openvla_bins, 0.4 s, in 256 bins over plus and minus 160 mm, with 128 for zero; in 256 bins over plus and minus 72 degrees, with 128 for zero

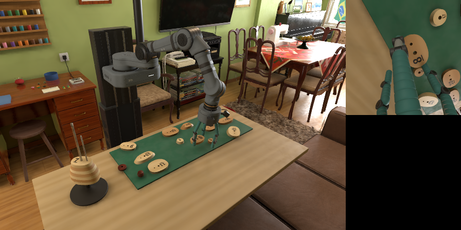R 151 132 1109, -9 83 54, -82 -37 43, 88. Base. Camera 1526, -1 -87 -49

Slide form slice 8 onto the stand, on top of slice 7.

74 111 85 128 100 109 165 128 128 128
